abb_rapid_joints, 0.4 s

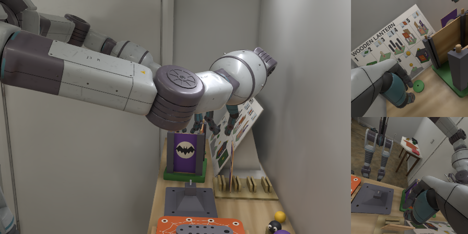R joints 80 3 -66 55 96 -101 -95, 699 133 1046, 5 -2 -100, -84 54 -5, 19, tips 22 38 153, 30 77 154, 5 78 154. L joints 92 73 -109 90 90 -27 -3, 669 512 928, 0 0 -100, -94 34 0, 16, tips 21 -39 153, 30 -76 155, 6 -77 155. Torso joints 562. Base. Camera 335 -972 1414, 17 95 -27, 98 -17 2
T_ROB_R: MoveAbsJ [80.2,3.1,-66.3,54.8,96.3,-101.3,-95.5], vmax, fine, tool0;
T_ROB_R: g_MoveTo 18.6;
T_ROB_R: Set_thumb [21.8,38.3,153.4];
T_ROB_R: Set_index [29.6,77.1,154.4];
T_ROB_R: Set_middle [5.4,77.5,154.1];
T_ROB_L: MoveAbsJ [92.0,73.2,-109.5,90.4,90.0,-27.5,-3.4], vmax, fine, tool0;
T_ROB_L: g_MoveTo 16.4;
T_ROB_L: Set_thumb [21.1,-39.5,153.0];
T_ROB_L: Set_index [29.9,-76.0,154.6];
T_ROB_L: Set_middle [6.3,-76.5,154.9];
Set_torso [561.6];
Set_base [0.0,0.0,0.0];

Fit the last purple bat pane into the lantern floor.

T_ROB_R: MoveAbsJ [84.9,-1.8,-74.5,41.6,97.7,-105.6,-116.1], vmax, fine, tool0;
T_ROB_R: g_MoveTo 18.5;
T_ROB_R: Set_index [29.5,76.5,154.5];
T_ROB_R: Set_middle [5.3,77.6,154.0];
T_ROB_L: MoveAbsJ [92.1,73.2,-109.5,90.5,89.9,-27.5,-3.3], vmax, fine, tool0;
T_ROB_L: g_MoveTo 16.6;
T_ROB_L: Set_thumb [21.1,-39.0,153.7];
T_ROB_L: Set_index [29.9,-75.8,154.7];
Set_base [0.2,0.0,0.0];
